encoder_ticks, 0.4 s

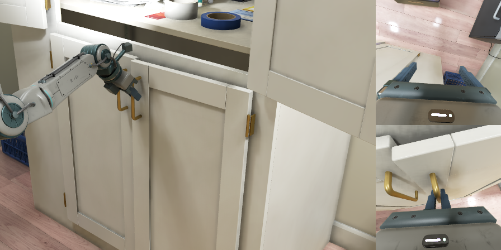R joints 5 22 96 9 -61 20, 617 -428 811, 64 -18 -74, -27 -96 0, 11. L joints 21 0 76 0 -97 0, 600 240 736, 0 0 -100, 0 100 0, 110. Torso joints 797. Camera -563 -1242 1406, 79 42 -44, 48 -88 3
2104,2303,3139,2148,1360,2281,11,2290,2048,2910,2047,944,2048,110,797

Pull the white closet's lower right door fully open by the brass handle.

1960,2420,3245,2292,1432,2231,0,2290,2048,2911,2047,944,2048,110,798
